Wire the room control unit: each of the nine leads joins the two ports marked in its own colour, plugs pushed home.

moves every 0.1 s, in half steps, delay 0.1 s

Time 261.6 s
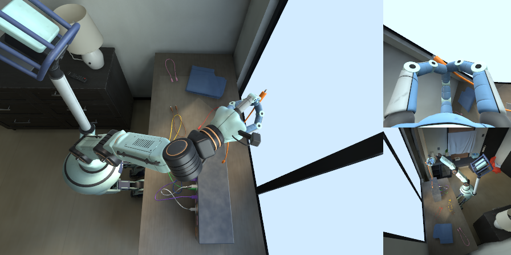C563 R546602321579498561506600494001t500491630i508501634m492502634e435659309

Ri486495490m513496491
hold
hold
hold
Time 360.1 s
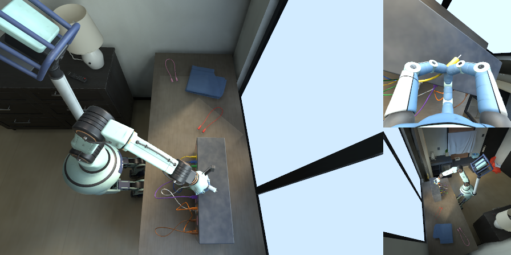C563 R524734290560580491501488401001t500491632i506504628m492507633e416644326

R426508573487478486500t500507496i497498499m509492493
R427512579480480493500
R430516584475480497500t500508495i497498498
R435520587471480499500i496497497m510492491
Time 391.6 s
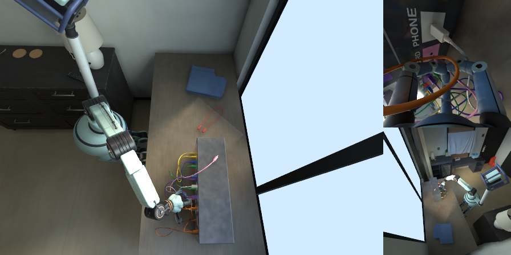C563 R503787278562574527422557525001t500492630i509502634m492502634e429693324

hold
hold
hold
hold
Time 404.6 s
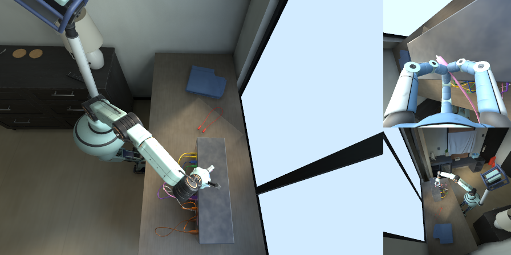C563 R525732302547579540439562451002t500492630i509503633m491503633e437682340

R432506417503524495500
R432508417503524495500
R429514415503526495500
R434524419501528496500
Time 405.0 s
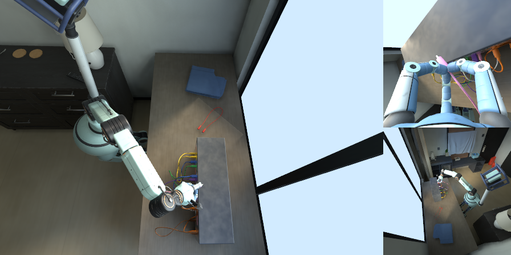C563 R509733281558575531433566466002t500492630i509503633m491503633e425676333

R441536421501530494500i489496493m511496493
R453552423501532494500t500504498i488495491m512495491
R466568425499532494500t500503499i489496493m511496493
R480574435497532496500t500504498i488495491m512495491
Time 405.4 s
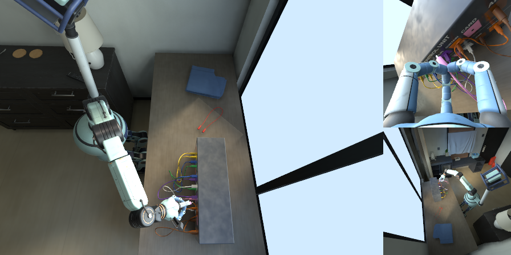C563 R499744264567572517430570483002t500493630i509503633m491503633e420677328

R489574443497532496500t500505498i486494490m514494490
R498566454497526496500t500506497i486494489m515494489
R506556464497520496500
R516540479498514498500i485494488m515493488
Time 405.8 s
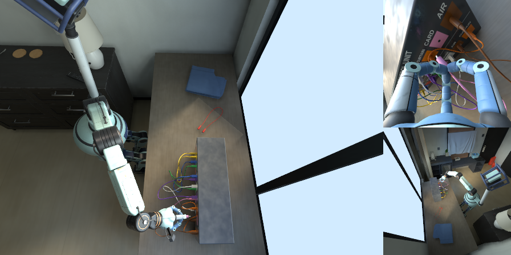C563 R498758252571570503430572496001t500493630i509503633m491503634e420683324

R523522492
R518508499
R508502501
hold
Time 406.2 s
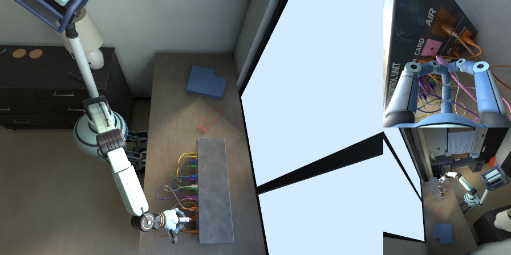C563 R501761251571570501430571497001t500493630i509503633m491503634e422685323

hold
R500500500
hold
hold
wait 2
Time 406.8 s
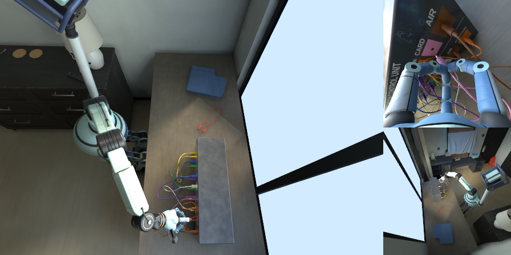C563 R501761251572570501430571497001t500493630i509503633m491503634e422685323

hold
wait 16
R514500499499502504500
R528500497499504506500
R526500497499502506500
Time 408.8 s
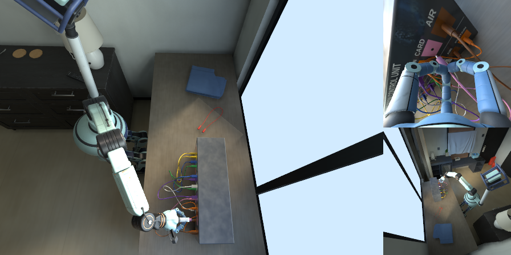C563 R502761251571571500429571497001t500493630i509503633m491503634e422686324

R516500499
R510500500
R508500501
R510500500
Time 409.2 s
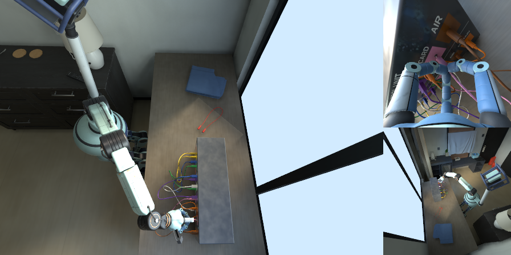C563 R506761251569573499427569498001t500493630i509504633m491503634e424688324

R510500500t500503499i489495492m512495492
R510500500t500504498i488494491m513494490
R510500500i486494489m514493489
Rt500505497i485493488m515492488
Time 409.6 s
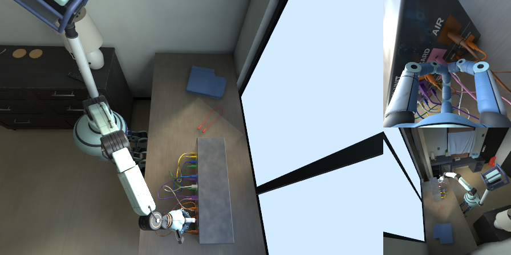C563 R507761251569573499427569498001t500494630i509504633m491504634e425689323

hold
hold
hold
R511498502t500510493i479489481m521489481
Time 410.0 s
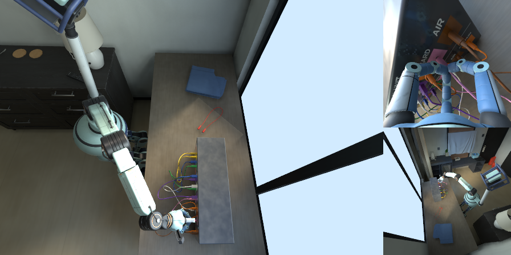C563 R508761251569573499427569498001t500494630i509504633m491504634e425689323

R513498504t500514489i475487474m526486473
R515500503
R517500503i474486473m526486472
R516500501
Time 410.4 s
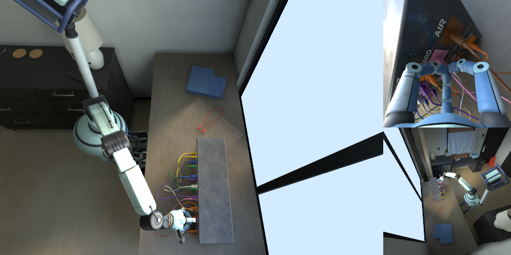C563 R508761251569573499427569498000t500495629i509505633m491504634e425690323

R517500503m527485472
R517500503
hold
R511502502
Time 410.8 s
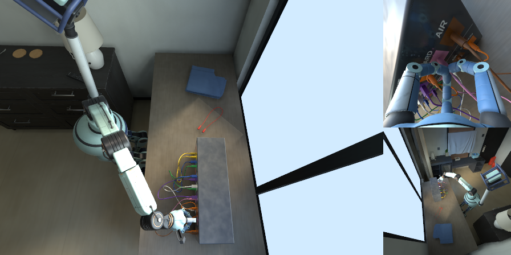C563 R509761251569573499427569498000t500496629i509505633m491505634e426690323

R505502503
R503502504t500513489
R500502502
hold
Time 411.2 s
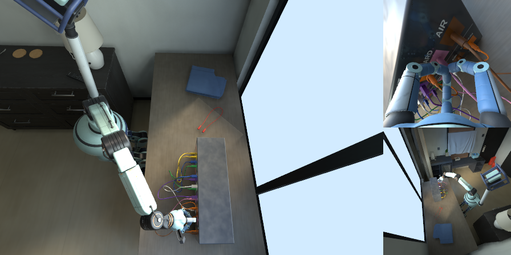C563 R509761251569573499427569498000t500496629i509505634m491504634e426689324

hold
R498500502t500511491i476487477m524487476
R494500503t500509493i478488480m522488479
Rt500508494i480489482m521489481
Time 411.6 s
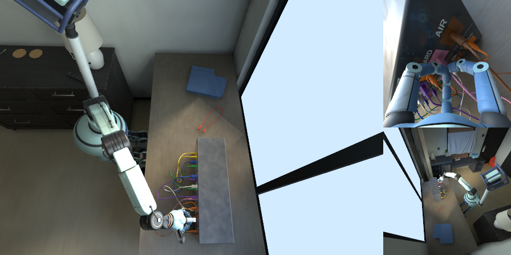C563 R508761251569573499427569498000t500495630i509504634m491503634e425689324

Rt500508494i481490483m519490483
Rt500508495i482491485m519491484
Rt500507495i483492485m518492485
Ri483492486
Rt500509494i481491483m520491483
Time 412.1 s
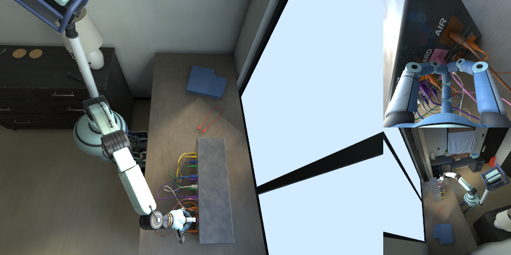C563 R508761251569572499428569498000t500494630i509503634m491503634e425689324

R500500500502500500500t500514489i475487474m526487473
R504500501t500515488i474487472m527487471
R506500501t500514489i475487474m526487473
R511500502500500498500t500511492i478489479m523489479
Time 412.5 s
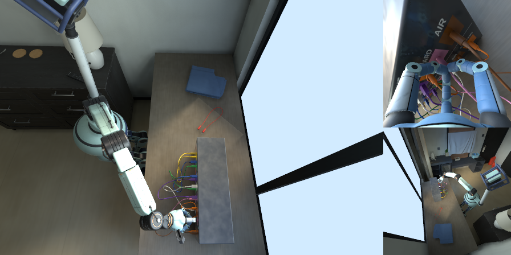C563 R508761251569572500428569499000t500494630i509503634m491503634e425689323

R513500502t500513490i476488476m525487475
R514500501t500514489i474486473m526486472
R519500503t500515488i473485471m527485470
R521500502
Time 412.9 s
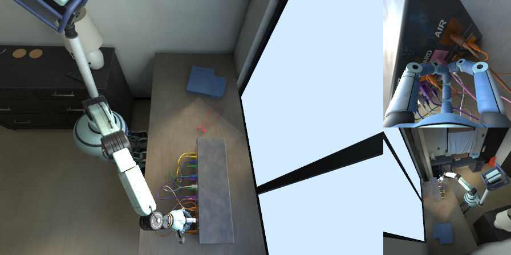C563 R509761251569572499428569499000t500496630i509505634m491504634e425690323

hold
hold
R509504504
R503504504
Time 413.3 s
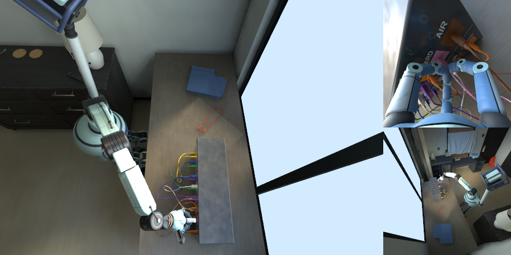C563 R509760251569572499428569499000t500496630i509505634m491505634e425690323

R501504504
R499504504
Rm528485470
hold
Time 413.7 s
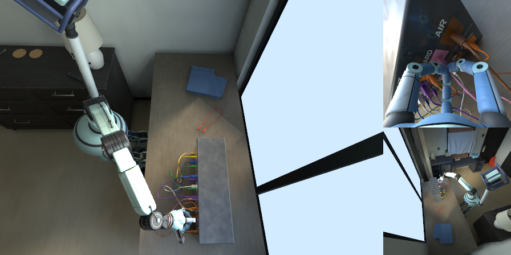C563 R508761251570572499428570499000t500496630i509504634m491504635e425689324

hold
R498502502t500512489i475487474m525487473
R494502503t500502496i487494486m513493486
Rt500490502i502502496m498502496
R494500501t500486503i508507498m492507498
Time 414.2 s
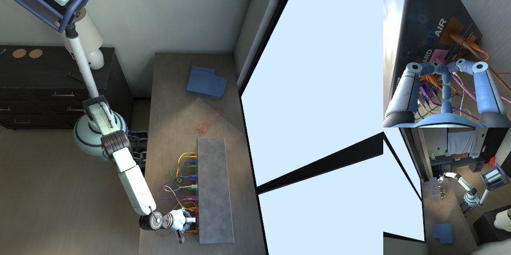C563 R508761251570572500428570499001t500494630i509503634m491502634e425689324

R494498501i509508499m491509499
R492498499i508506501m491507501
R490500500t500498500i503502501m496502501
R488500500m499500501
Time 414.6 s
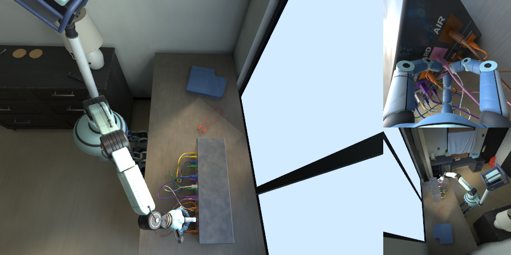C563 R506761251570572500428570498023t500481633i517510632m483510632e424688324

R484496501
R478490502
R471474507
R467458518498502500500
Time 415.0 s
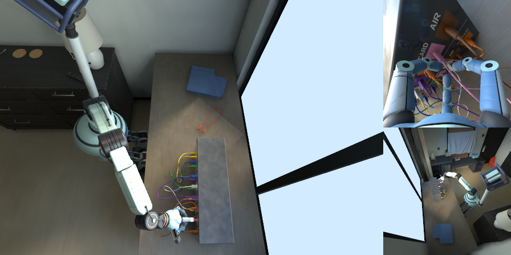C563 R502759252570572500428570498024t500481632i517510632m483510633e422683325

R482454546496506499500
R499456573492510499500
R511460590490512500500
R511462592489512498500
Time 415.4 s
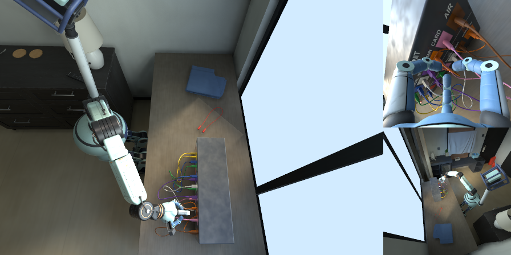C563 R499751261570571494429570499024t500481632i517510632m483510633e420670335

R511462592489512498500
R511462590489512498500
R510464588492512499500
R508464588492510499500
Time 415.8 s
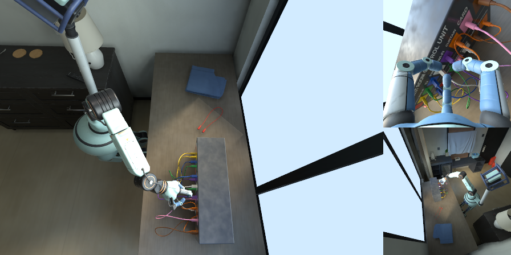C563 R502742282570568480430572500024t500481632i517510632m483510633e417652359

R506468576492508499500
R505474562494508499500
R502486534
hold
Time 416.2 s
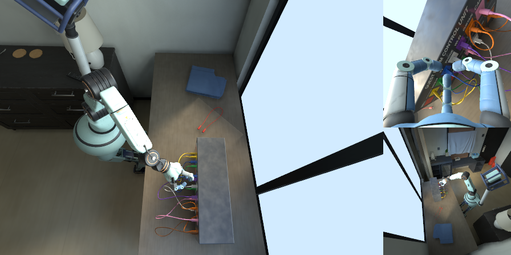C563 R503736296569566472431572501023t500481632i517510632m483510633e414646370

hold
hold
R500500500498500500500
hold
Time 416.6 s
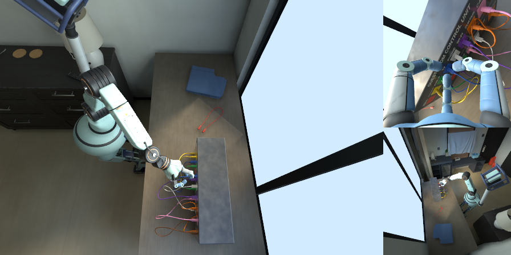C563 R503735298569566472431572501023t500481632i517510632m483510633e413646371

R502496500500500500500
R502484500e500486498
R502468500e500468498
R502452500e498456498
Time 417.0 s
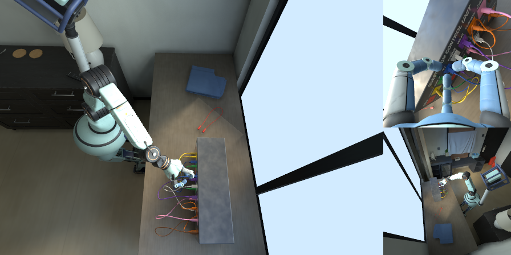C563 R503732298569566471431572501023t500481632i517510632m483510633e413643371

R502448500e496452501
R502450500e498452498
R502452500e499452496
R502456502500500498500e501452496
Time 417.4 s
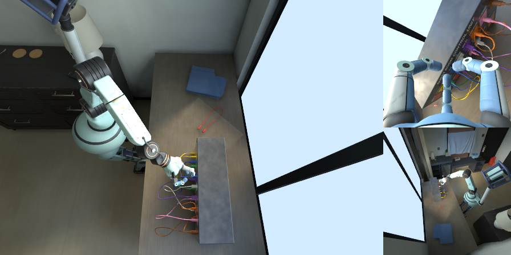C563 R503723298569566471431572501023t500481632i517510632m483510633e413635371

R502460502e501452494
R500462500e502452491
R500466500e502452489
R498476500500500502500e506454487
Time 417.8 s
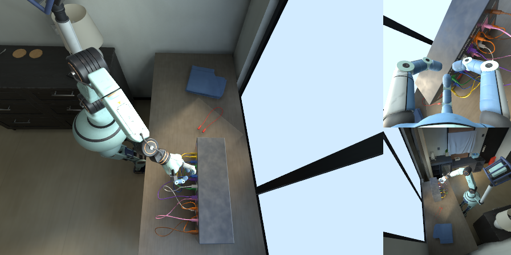C563 R504712298570565471432573501023t500481632i517510632m483510633e413621370

R496494499
hold
R494506499
hold
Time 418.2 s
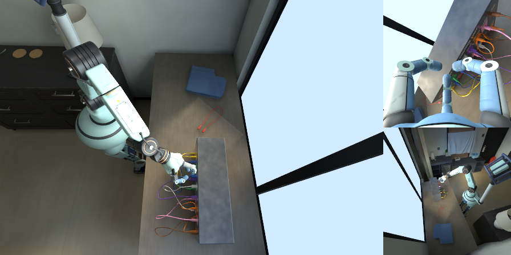C563 R504711298569567471431572501023t500481632i517510632m483510633e414618368

hold
R516508532497500507500
R523520561494500511500
R524528583490500514500
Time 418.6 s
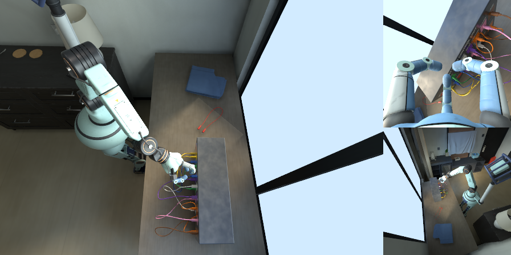C563 R504712300568567471430571501023t500481632i517510632m483510633e414618369

R523532593489500516500
R524534599489500518500
R523538602489500518500
R519542602489500516500
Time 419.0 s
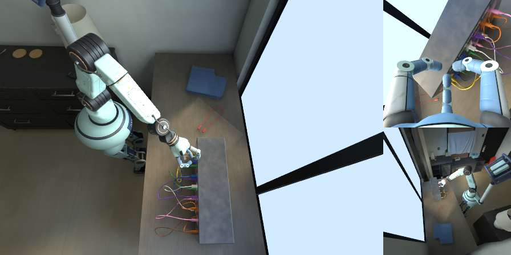C563 R509718319560572465422563496023t500481632i517510632m483510633e416617378

R515544601489500516500
R512544599489500516500
R510546600491500516500
R510550598491502516500
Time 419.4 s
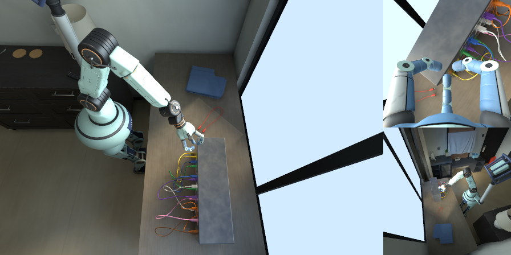C563 R512727341550576458415552491023t500481632i517510632m483510633e422619385

R512552595493504516500
R515556593493504520500
R518560588496506521500
R522566583498508523500
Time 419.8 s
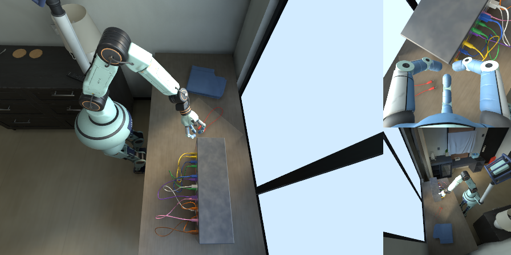C563 R515739362539579452409540490023t500481632i517510632m483510633e433625394

R525568581498510525500
R529572578501510526500
R530574576503510528500
R532576573505512529500
